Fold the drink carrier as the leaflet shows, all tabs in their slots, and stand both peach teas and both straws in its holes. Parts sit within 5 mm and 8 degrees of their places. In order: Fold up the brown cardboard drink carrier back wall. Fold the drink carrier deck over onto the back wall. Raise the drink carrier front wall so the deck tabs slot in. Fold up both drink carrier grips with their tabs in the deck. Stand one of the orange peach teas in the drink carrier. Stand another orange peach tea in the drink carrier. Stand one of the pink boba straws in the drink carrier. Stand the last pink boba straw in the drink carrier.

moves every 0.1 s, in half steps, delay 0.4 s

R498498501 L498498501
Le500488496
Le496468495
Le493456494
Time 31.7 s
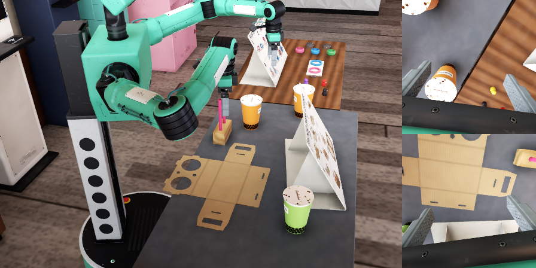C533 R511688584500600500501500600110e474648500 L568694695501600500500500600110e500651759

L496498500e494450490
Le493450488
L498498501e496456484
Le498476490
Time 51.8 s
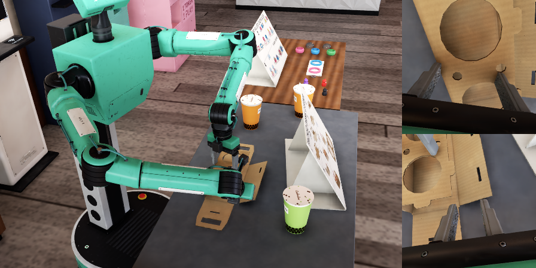C533 R523739526521574564595500469031e418682498 L509741566504600496576494436082e531660654

R561534566491502495500
R536548541494500496500
R510554520
R497538503
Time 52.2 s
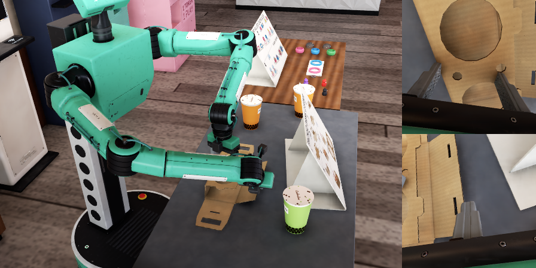C533 R540742539524578558595494469000e433683508 L509741566504600496576494436082e531660654

hold
hold
hold
hold
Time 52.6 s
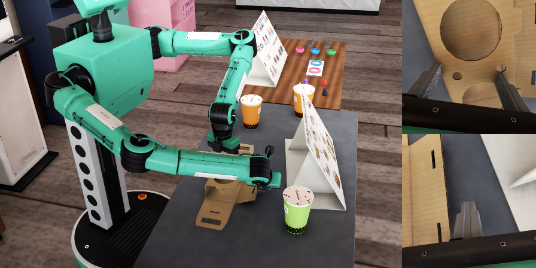C533 R547752546525580555595492469000e442688518 L509741566504600496576494436082e531660654

hold
R500500500
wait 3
L493522505497498499500
L491522506
L491522506
R496500502 L495522504497500497500
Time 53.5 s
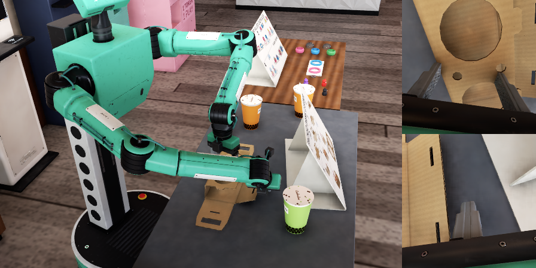C533 R547752546525580555595491469000e442688518 L509741566504600496576494436082e531660654

R481500506
R468500511
R475500508e479494480
R489498505
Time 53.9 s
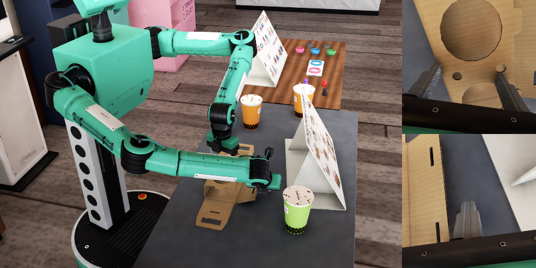C533 R547752546525580555595491469000e442688518 L508741566504600497577495436082e531660654

R493496505
R489490505
R485482506
R481476508
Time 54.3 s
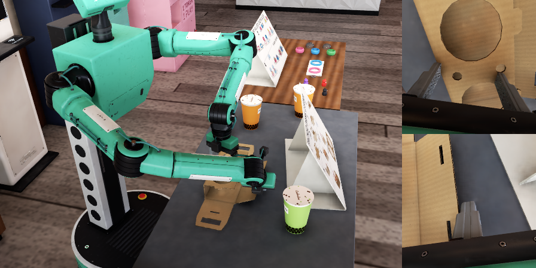C533 R543752547526580555595491469000e437687513 L508741566503600497577496436082e532660654

R478472509
R474470511
R470470510
R468474511
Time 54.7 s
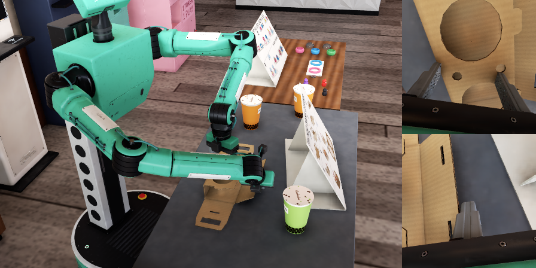C533 R541750548526580555595491469000e436686511 L508741566503600497577496436082e532660654

R470486510
R476496510
R480506508
R483510507
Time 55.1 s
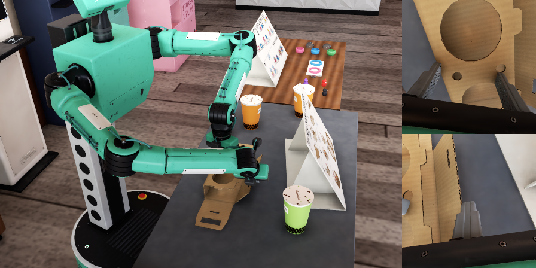C533 R535743550526580555595491469000e430681505 L508741566503600497577496436082e531660654

hold
R493510503
hold
hold
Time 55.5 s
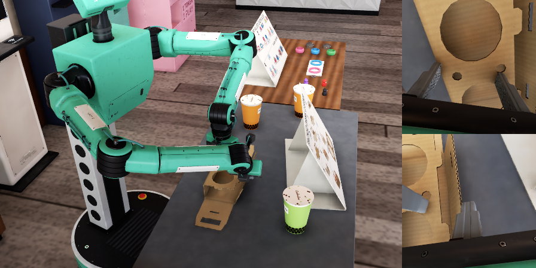C533 R531741551526579555595491469000e427680503 L508741566503600497577496436082e531660654

R489504505 L503522501
R483502507
R481502508
R483504507 L501522502497500497500
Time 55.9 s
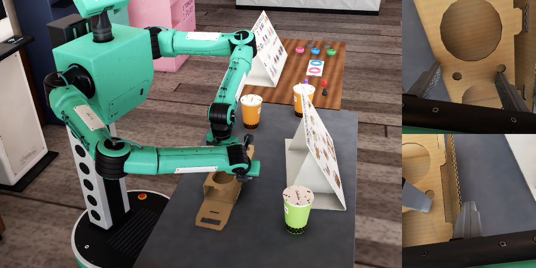C533 R530742551526579555595491469000e427680503 L508741566503600497577496436082e531660654

R489504505 L501522502497500499500
L503522501499500498500
L503522501500500500500
L503524501
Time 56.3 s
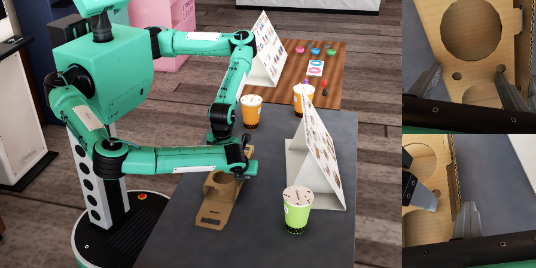C533 R528741552526579555595491469000e424680501 L508741566503600497577496436082e531660654

L501522502498500501500
L499522503500500500500
R494506502 L499522503497500497500
R493504503 L499520503496500495500
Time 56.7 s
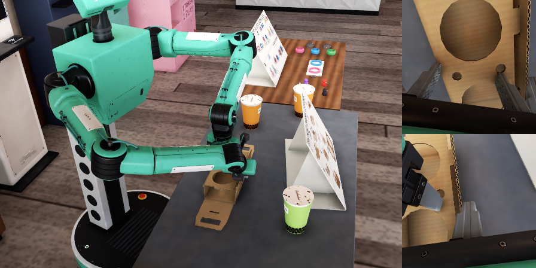C533 R527741553526579555595491469000e424680501 L508741566501600499577498436083e531661654

R491504504498500501500 L499520503496500495500
R489504505 L499520503496500495500
R489504505
R487504505
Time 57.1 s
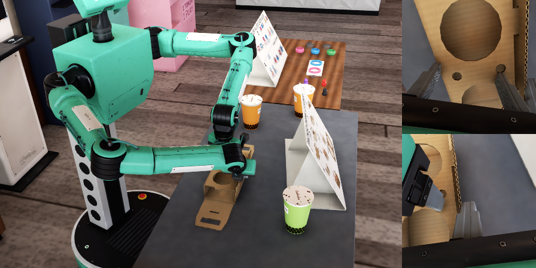C533 R527741553526579555595491469000e424680501 L509742566500600500577500436083e531662653

hold
hold
hold
R511500495e520496511
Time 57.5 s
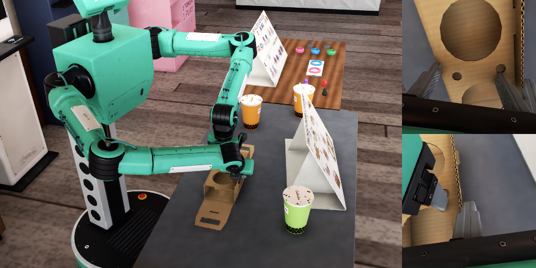C533 R526741553526580555594491468000e423679500 L508742566500600499576499436083e531661654

R526494479498498505500e532496520
R518482448491500510500e522482513
R494474422484500515500e507464501 L501516502
R469474409477500518500 L501494502
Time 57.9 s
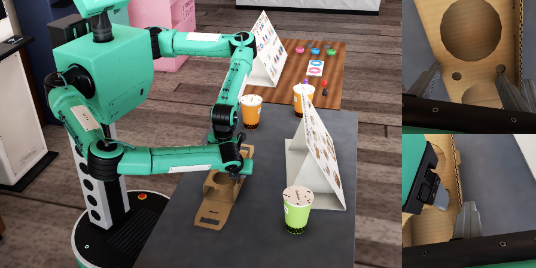C533 R525741553527580554594490468000e422679500 L508742566500600499576499435083e531661654

R452484414473502518500 L503468507496498495460
R440494427470502517500 L513452531500488494460
R429500438469500513500 L523454562506476493460
R424506445468500511500 L531470580511468495460e512472551
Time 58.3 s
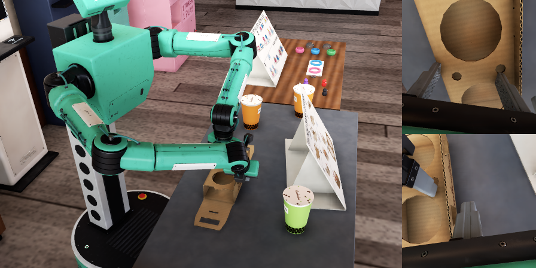C533 R527738543521584550595495469000e425674501 L508742566500600499576500436083e531661654

R424510447468500511500 L537484586512466497463e512478556
R425514444466500512500 L540492592512468497500e513482568
R427516441468500511500e471470488 L540496598510472498500e512492571
R435528440472500511500 L536504600508480499500e511498580
